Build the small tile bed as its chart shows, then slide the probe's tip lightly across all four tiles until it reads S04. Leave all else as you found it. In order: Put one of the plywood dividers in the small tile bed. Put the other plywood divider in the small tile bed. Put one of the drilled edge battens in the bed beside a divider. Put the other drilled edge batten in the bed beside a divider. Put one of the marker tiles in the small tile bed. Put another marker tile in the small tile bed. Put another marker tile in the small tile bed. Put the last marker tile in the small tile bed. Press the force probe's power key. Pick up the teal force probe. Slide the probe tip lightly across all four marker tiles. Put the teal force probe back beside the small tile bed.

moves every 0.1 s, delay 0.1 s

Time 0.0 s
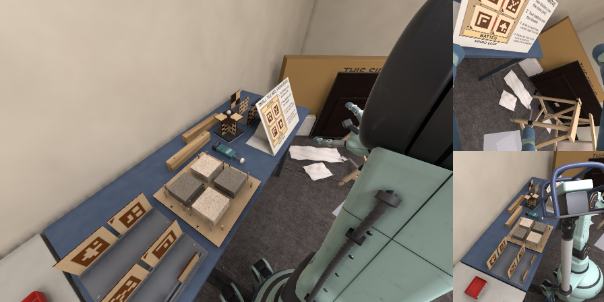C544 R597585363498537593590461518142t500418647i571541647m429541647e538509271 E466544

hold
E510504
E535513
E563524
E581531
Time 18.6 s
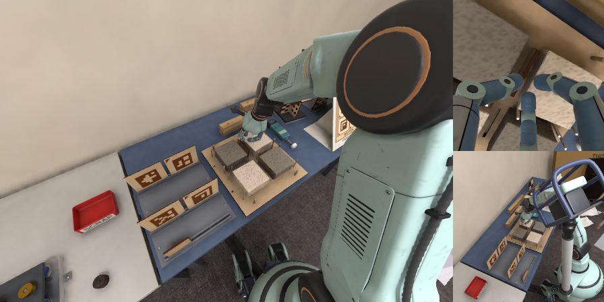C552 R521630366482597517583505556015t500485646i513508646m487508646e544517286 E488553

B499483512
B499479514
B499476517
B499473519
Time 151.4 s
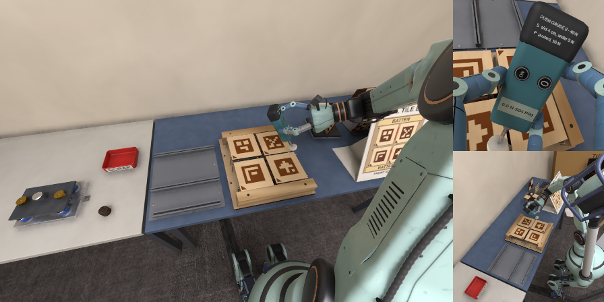C552 R551602357417553519534521592068t500467647i538524648m466533647e566518285 E488553

R520507511487510491500
R520509511487510490500
R519510511487510491500
R520511511488511491500
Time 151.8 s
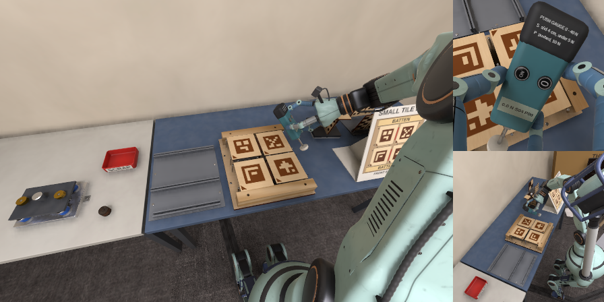C552 R560605361428567518550532580068t500467647i538524648m466533647e567518286 E488553

R520512511489512490500
R519512510489513490500
R519512510489513490500
R519511511490513490500
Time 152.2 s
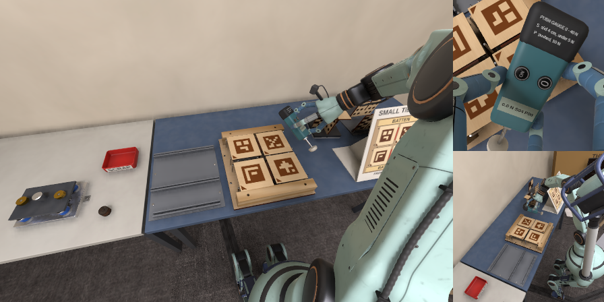C552 R569611366441579516567537564068t500467647i538524648m466533647e568520289 E488553

R519512511491513490500
R518513511492514490500
R519513511492514490500
R519514510493514489500
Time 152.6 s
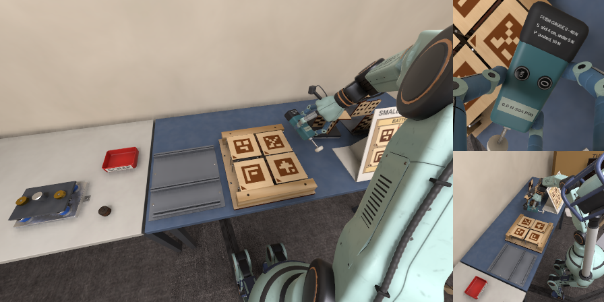C552 R578617371457589513583534544068t500467647i538524648m466533647e568523293 E488553

R519516510494515489500
R518516511494515490500
R518521510495514490500
R517526510496513490500
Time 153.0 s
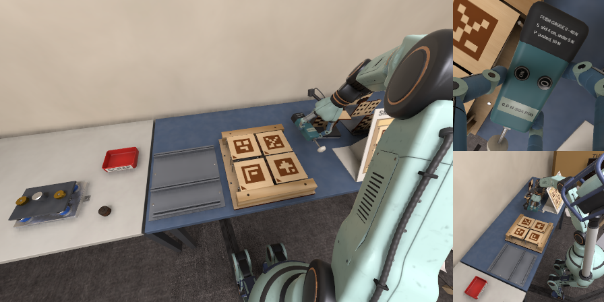C552 R587624375474596511595523521068t500467647i538524648m466533647e569527297 E488553

R513533508497511492500
R509537505498508494500
R506534503499505496500
R502525501
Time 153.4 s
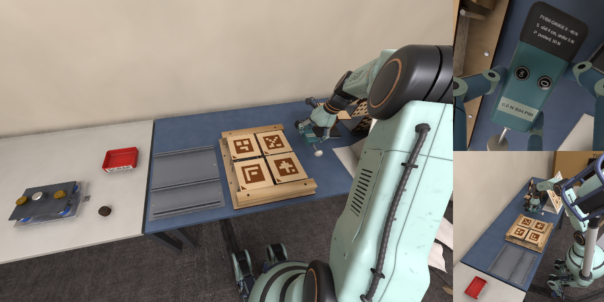C552 R593639379487599509599512504068t500467647i538524648m466533647e570533304 E488553

R500512500
R500503499
hold
hold
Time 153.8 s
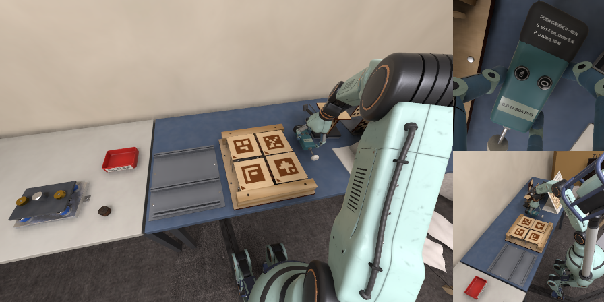C552 R594645379489599509599511502068t500467647i538524648m466533647e571536306 E488553

R500506499
R500512499
R500514499
R500512500500500499500
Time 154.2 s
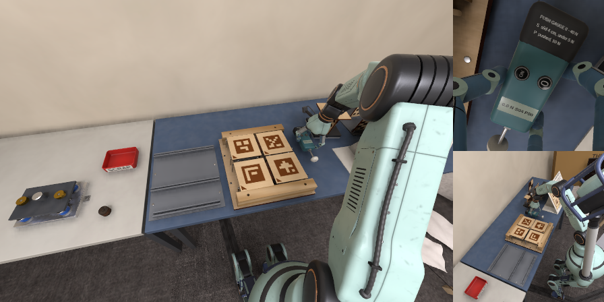C552 R594648379489599509599511502068t500467647i538524648m466533647e572537307 E488553

R500510499
R500507499
R500503500
hold
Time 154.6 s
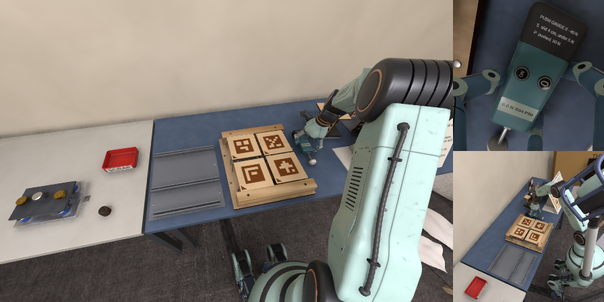C552 R594653378490599509599510502068t500467647i538524648m466533647e572539309 E488553

hold
R501502500t500501500i499498500m503494500
Rt500499500i500500501m501500500
Rt500498500i502501500m498501500
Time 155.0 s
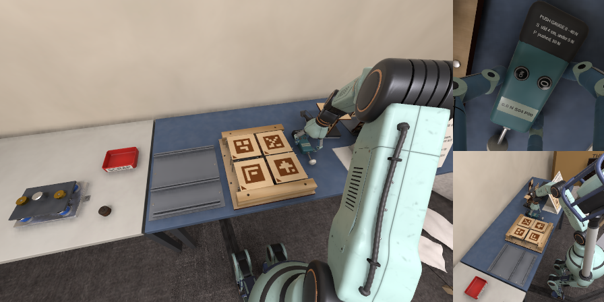C552 R594653379490599509599510502069t500465647i539524648m466533647e572539309 E488553

R501502501t500498500i504502500m496502500
Rt500486499i509504499m488503500
R502501500t500474498i516507498m477505499
R502500499t500478499i511505499m474506499
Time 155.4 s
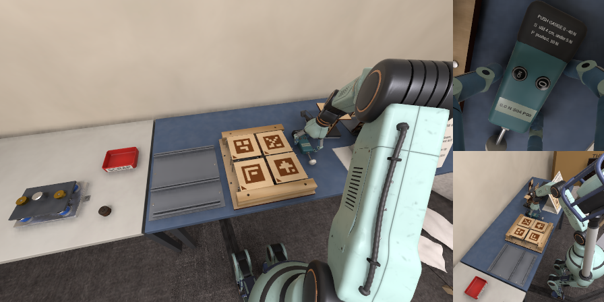C552 R594653379490599509599510502082t500456647i544527648m463534646e572539309 E488553

R501497499t500490500i504501499m476505498
R500488500t500500501m482501497
R500477500m497495500
R500467500t500502500i499499500m509492501
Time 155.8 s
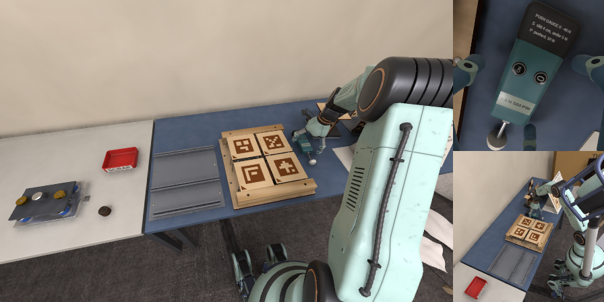C552 R595649378490599509599510502113t500441647i551530647m436538645e572538308 E488553

R500460500m514492502
R500456498501501499500m511495501
R499454496503501498500
R497453492507502495500
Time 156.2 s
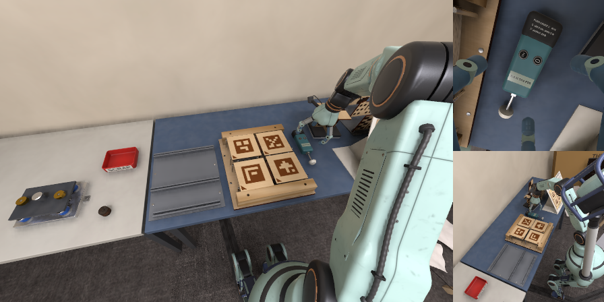C552 R595632378491599510600509501101t500442647i551530647m448530646e569531302 E488553

R496452488510503492500
R495454486511503491500
R495457487512503491500
R497467490510503493500
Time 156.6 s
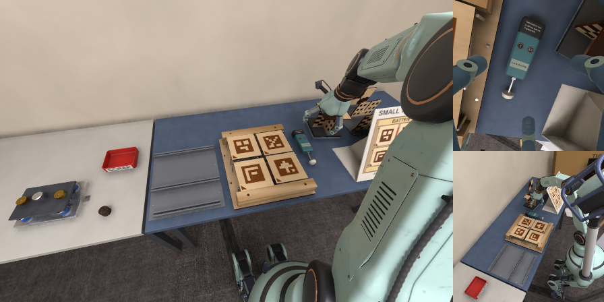C552 R593612374503597526600497498101t500442647i551529647m449529646e562518286 E488553

R498478493506502495500
R499489497
hold
R500500501500500500500
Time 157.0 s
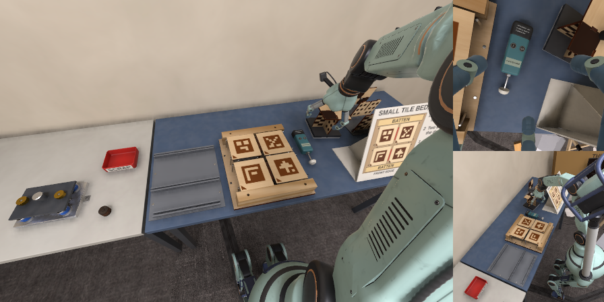C552 R593603371510594533600491495101t500442647i551529647m449529646e557512275 E488553

hold
hold
hold
hold
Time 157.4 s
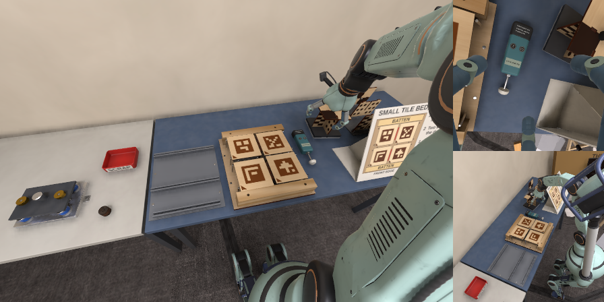C552 R593603372510594533600491495101t500442647i551529647m449529646e557512275 E488553

hold
hold
hold
hold
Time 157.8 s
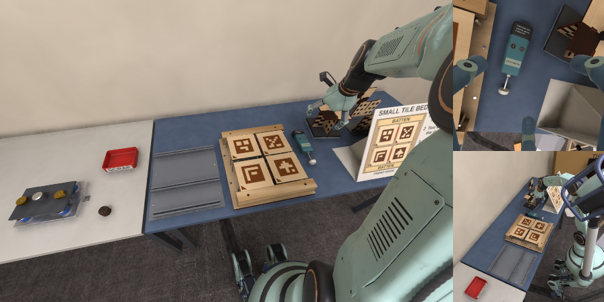C552 R593603372510594533600491495101t500442647i551529647m449529646e557512275 E488553

hold
hold
hold
hold
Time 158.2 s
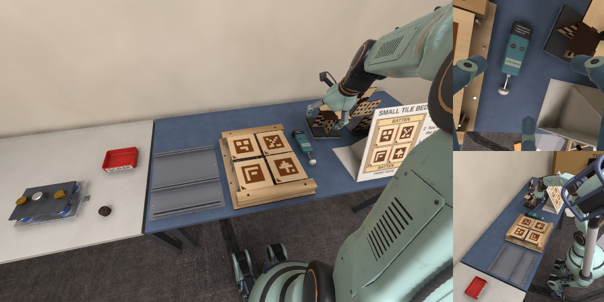C552 R593603372510594533600491495101t500442647i551529647m449529646e557512275 E488553

hold
hold
hold
hold
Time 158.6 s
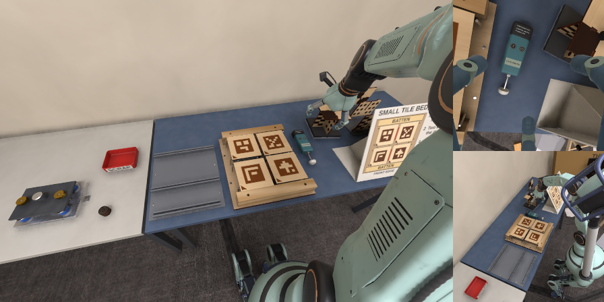C552 R593603372510594533600491495101t500442647i551529647m449529646e557512275 E488553

done
